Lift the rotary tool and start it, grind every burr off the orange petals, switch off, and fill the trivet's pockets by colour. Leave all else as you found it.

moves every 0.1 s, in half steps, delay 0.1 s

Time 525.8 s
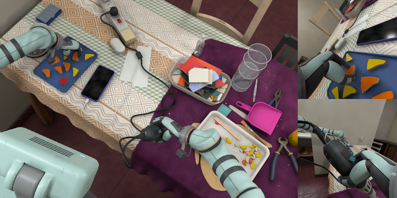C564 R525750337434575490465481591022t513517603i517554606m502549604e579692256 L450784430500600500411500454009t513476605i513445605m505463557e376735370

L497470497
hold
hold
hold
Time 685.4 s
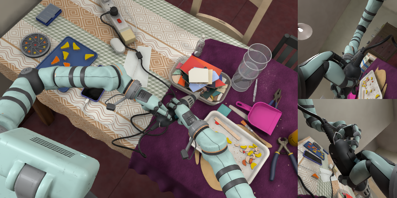C564 R541745356467577555457436564020t514519602i517553606m502549604e582710249 L533737345562573472440568543023t513485604i513437605m505462553e425744377

Lt501494499
Lt500493499
Lt500492499i501511498
Lt500490499i501512498
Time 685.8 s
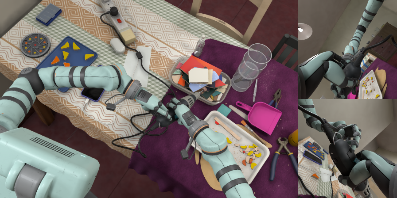C564 R541745356467577555457436564020t514519602i517553606m502549604e582710249 L533737346562573472440568543024t513486604i513437605m505462553e425744377

hold
hold
hold
Lt501492499i501511498
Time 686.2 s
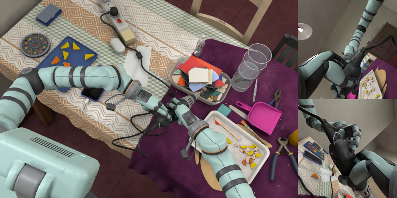C564 R541745356467577555457436564020t514519602i517553606m502549604e582710249 L533737346562573472440568543023t513485604i513437605m505462553e425744377

Lt501493499
Lt500493499i500510498
hold
hold
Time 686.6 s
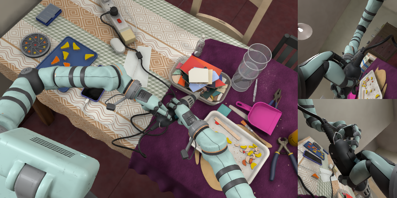C564 R541745356467577555457436564020t514519602i517553606m502549604e582710249 L533737346562573472440568543023t513485604i513437605m505462553e425744377

Lt500494499
Li501510499
hold
hold
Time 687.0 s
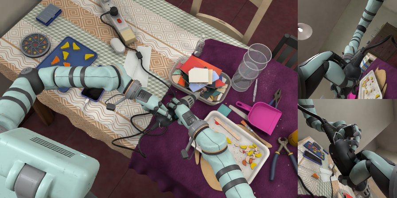C564 R541745356467577555457436564020t514519602i517553606m502549604e582710249 L533737345562573472440568543024t513486604i512437605m505462553e425744377

hold
Lt500495500i501508499
Lt500496500i501507499m500501501
hold
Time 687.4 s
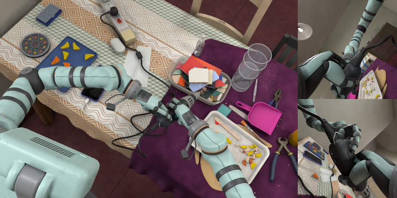C564 R541745356467577555457436564020t514519602i517553606m502549604e582710249 L533737345562573472440568543024t513486604i513437606m505462553e425744377

Lm500501502
Lt500496500i500506499
Lm500500502
Lt500497499
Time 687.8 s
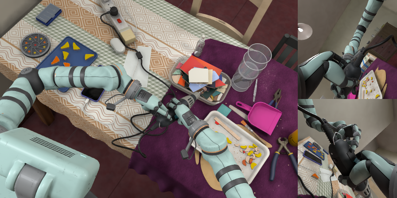C564 R541745356467577555457436563020t514519602i517553606m502549604e582710249 L533737346562573472440568543024t513486605i513437606m505463555e425744377

hold
hold
Lt500494500i501509499
R500492497498498501500 Lt500491499i501511498m500500499
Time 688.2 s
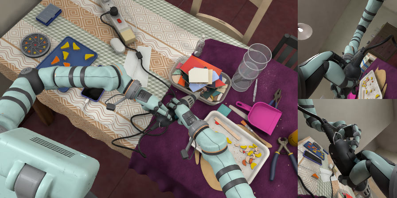C564 R541745356467577555457436564020t514519602i517553606m502549604e582710249 L533737346562573472440568543024t513486604i513437605m505463556e425744377

R502492499498498504500 Li501512498m500500498
R502494499497498505500 Lt501493499i501511498
R502494499495496504500 Lt502494499i501509498m500499498
R503492500495496504500 Lt502496500i501508499
